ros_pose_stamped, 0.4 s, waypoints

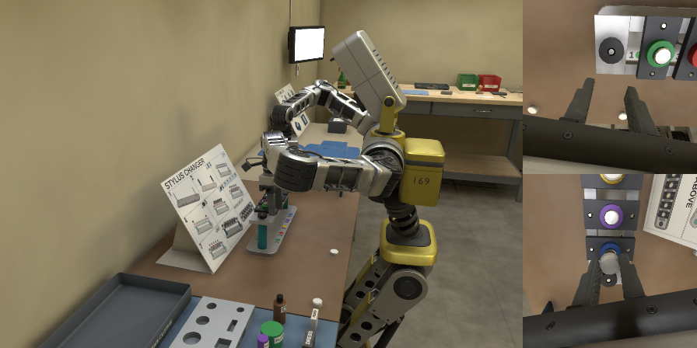R 387 -72 178, 0 0 -100, 97 26 0, 24. L 343 183 155, -6 1 -100, -19 -98 0, 40. Base. Camera 63 1332 707, 26 -90 -35, -96 -27 0
right_pose: {position: {x: 0.3867, y: -0.0724, z: 0.1785}, orientation: {x: 0.609, y: 0.793, z: -0.002, w: 0.001}}
right_gripper: {position: 0.0238}
left_pose: {position: {x: 0.3431, y: 0.1829, z: 0.1553}, orientation: {x: -0.995, y: 0.096, z: 0.031, w: 0.003}}
left_gripper: {position: 0.0397}
base: {forward: 0.0000, left: 0.0000, turn_left: 0.000}

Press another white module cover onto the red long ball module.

right_pose: {position: {x: 0.3870, y: -0.0722, z: 0.1749}, orientation: {x: 0.609, y: 0.793, z: -0.001, w: 0.000}}
right_gripper: {position: 0.0014}
left_pose: {position: {x: 0.2652, y: 0.2991, z: 0.1157}, orientation: {x: -0.982, y: 0.178, z: 0.062, w: 0.013}}
base: {forward: -0.0001, left: 0.0000, turn_left: 0.000}
